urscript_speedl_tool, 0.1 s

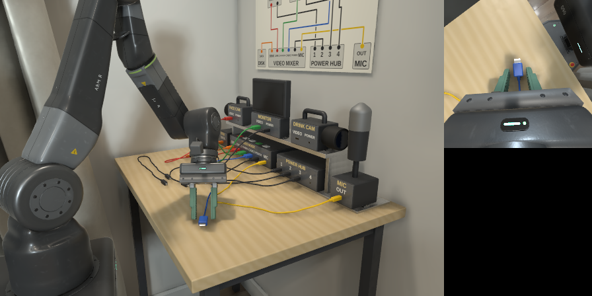R -53 357 697, -1 89 -45, -100 0 3, 35. Base. Camera 375, -1 27 96, 100 3 0

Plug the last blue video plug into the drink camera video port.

speedl(in_tool([0.000, 0.000, 0.000, 0.00, 0.00, 0.00]), a=5)
rq_move(174)
set_base([0.000, 0.000, 0.00])
